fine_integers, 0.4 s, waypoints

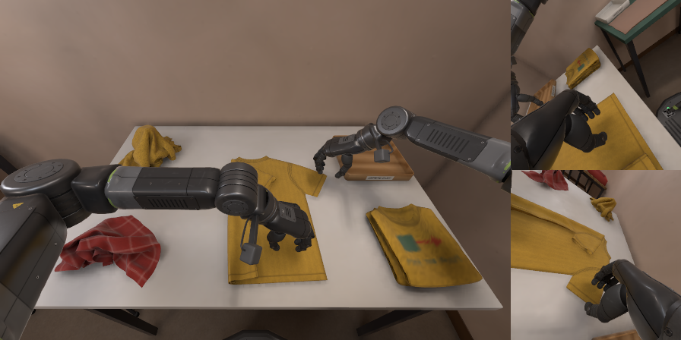R 566 -227 863, 0 1 -100, 42 91 1, 35, tips 15 21 124, 21 72 125, 4 72 125, -12 72 122, -28 74 109. L 332 -75 864, 0 0 -100, -5 100 0, 35, tips 15 -22 125, 21 -72 125, 4 -72 125, -12 -72 122, -28 -74 109. Base. Head 0 42. Camera 113 -2 1345, 69 0 -72, 0 -100 0
56641,-22689,86343,-6714,-30674,-123,3534,1509,2137,12450,2088,7158,12542,398,7182,12526,-1215,7205,12188,-2791,7447,10906,33216,-7547,86369,790,-31385,-64,3519,1530,-2159,12457,2099,-7160,12549,418,-7196,12546,-1241,-7235,12158,-2788,-7437,10895,0,0,0,1,7320

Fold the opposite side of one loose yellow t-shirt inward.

60597,-21113,81206,-7922,-30387,13,3538,1523,2131,12447,2092,7101,12564,426,7141,12507,-1213,7211,12184,-2786,7466,10905,30648,-14819,81260,802,-31406,-10,3540,1542,-2135,12459,2096,-7165,12547,421,-7202,12542,-1239,-7286,12155,-2783,-7455,10895,7,-1,-1,-28,7312
